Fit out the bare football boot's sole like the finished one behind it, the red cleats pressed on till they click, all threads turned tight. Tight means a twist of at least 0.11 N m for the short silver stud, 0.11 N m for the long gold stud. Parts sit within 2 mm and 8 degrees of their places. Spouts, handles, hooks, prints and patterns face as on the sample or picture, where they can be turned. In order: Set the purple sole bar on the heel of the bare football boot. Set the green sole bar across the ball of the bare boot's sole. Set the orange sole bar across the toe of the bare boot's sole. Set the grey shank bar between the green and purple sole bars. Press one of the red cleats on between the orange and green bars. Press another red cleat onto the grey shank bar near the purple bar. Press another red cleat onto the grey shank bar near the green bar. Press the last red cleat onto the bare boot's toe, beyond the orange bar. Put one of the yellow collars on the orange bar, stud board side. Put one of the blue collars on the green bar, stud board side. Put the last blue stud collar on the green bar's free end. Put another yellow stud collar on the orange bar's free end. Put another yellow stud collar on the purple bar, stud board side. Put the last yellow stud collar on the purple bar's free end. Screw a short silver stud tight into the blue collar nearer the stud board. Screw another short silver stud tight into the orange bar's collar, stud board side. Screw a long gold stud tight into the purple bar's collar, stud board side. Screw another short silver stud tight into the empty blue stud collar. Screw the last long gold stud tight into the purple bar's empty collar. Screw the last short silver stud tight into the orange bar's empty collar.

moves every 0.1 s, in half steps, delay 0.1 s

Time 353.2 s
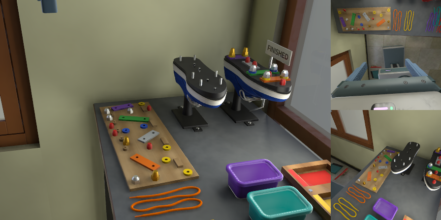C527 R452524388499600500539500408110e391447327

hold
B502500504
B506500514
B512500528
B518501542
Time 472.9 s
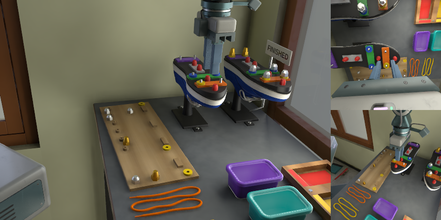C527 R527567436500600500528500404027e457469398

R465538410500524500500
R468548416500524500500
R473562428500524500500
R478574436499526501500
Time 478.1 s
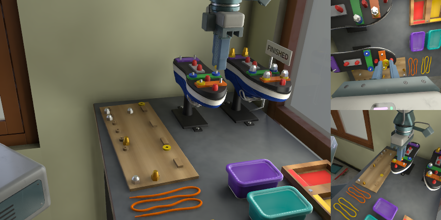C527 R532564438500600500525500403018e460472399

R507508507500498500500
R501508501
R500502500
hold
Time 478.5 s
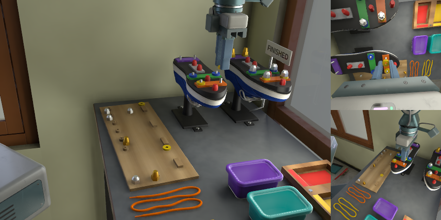C527 R534565440500600500527500404018e462475401

hold
hold
R499502499
R500508500
R500510500
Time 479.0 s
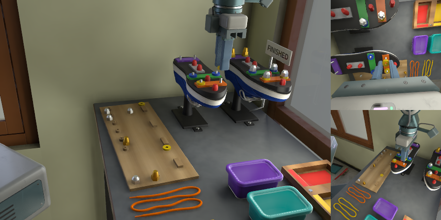C527 R534566440500600500527500404018e462474401

R500512500
R500512500
R500512500
R500512500
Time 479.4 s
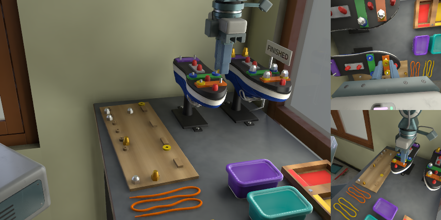C527 R534568440500600500527500404018e462475402

R500512500
R500512500
R500512500
R500510500
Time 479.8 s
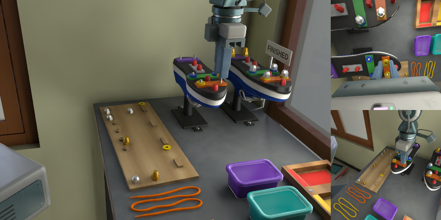C527 R534571440500600500527500404018e463476402

R500510500
R500512500
R500512500
R500510500
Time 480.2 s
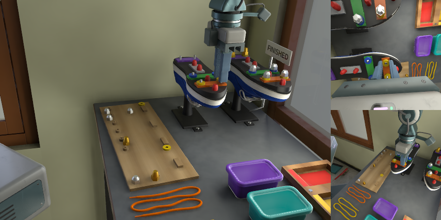C527 R534573440500600500527500404018e463477403

hold
R500502500
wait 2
R500500500500500500510
R500500500500500500509
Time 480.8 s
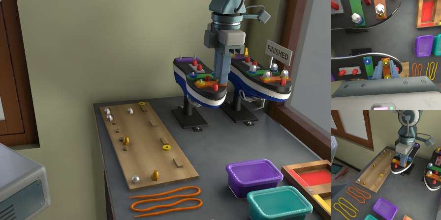C527 R534574440500600500527500404018e464477403

hold
R500498500
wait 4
R500490500
R499480501
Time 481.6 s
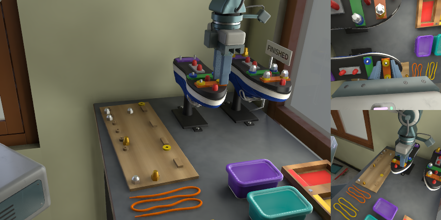C527 R534574440500600500527500404027e464477403

R493472507500496500500
R482468516500490500500
R464474535500484500500
R448484552500478500500
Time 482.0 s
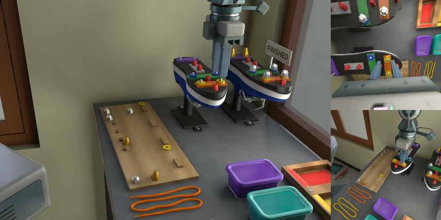C527 R533569442500600501530501405027e461475402

R435496566500474500500
R430504571500472500500
R427512574500470500500
R427518574500470500500
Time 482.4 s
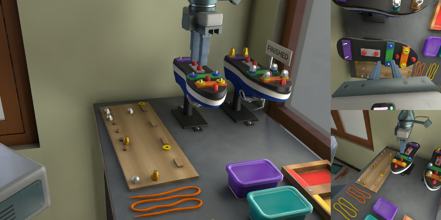C527 R519567455500600501547501412027e455473405

R428526573500470500500
R431532570500472500500
R433538569500472500500
R434544567500472500500
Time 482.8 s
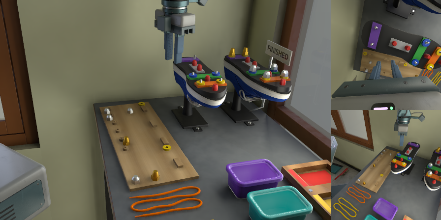C527 R504572470500600501565500424027e450474411

R437554565500470500500
R443562559500470500500
R449570551500472500500
R458574543500474500500
